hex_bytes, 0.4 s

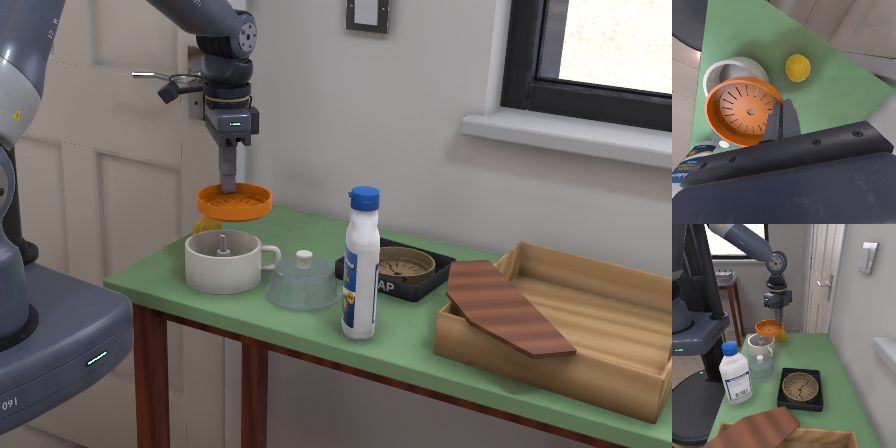R -144 440 1296, 0 100 1, -30 -1 95, 3. Base. Camera 1277, 2 36 93, 100 -4 0

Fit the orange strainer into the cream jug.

9096CE882800800800FFF800800800
